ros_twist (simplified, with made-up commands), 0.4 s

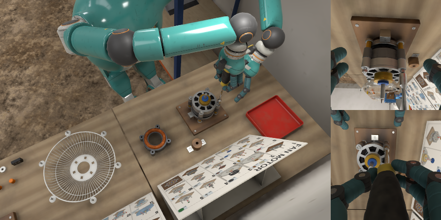R 551 36 253, 1 1 -100, 99 -16 0, 15, tips 0 -17 145, 12 15 145, -12 16 146. L 533 112 125, -12 -56 -82, 97 -23 1, 105, tips 0 61 146, 12 -60 147, -12 -61 147. Base. Camera 777 -405 930, -37 29 -88, 66 75 -3

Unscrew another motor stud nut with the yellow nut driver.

right_twist: {linear: {x: 0.000, y: 0.003, z: 0.002}, angular: {x: 0.00, y: 0.01, z: -2.21}}
right_gripper: {position: 0.000}
right_thumb: {thumb_x: 0.000, thumb_y: 0.000, thumb_z: 0.000}
right_index: {index_x: 0.000, index_y: 0.000, index_z: 0.000}
right_middle: {middle_x: 0.000, middle_y: 0.000, middle_z: 0.000}
left_twist: {linear: {x: 0.000, y: 0.000, z: 0.000}, angular: {x: 0.00, y: 0.00, z: 0.00}}
left_gripper: {position: 0.105}
left_thumb: {thumb_x: 0.000, thumb_y: 0.000, thumb_z: 0.000}
left_index: {index_x: 0.000, index_y: 0.000, index_z: 0.000}
left_middle: {middle_x: 0.000, middle_y: 0.000, middle_z: 0.000}
cmd_vel: {linear: {x: 0.000, y: 0.000}, angular: {z: 0.000}}
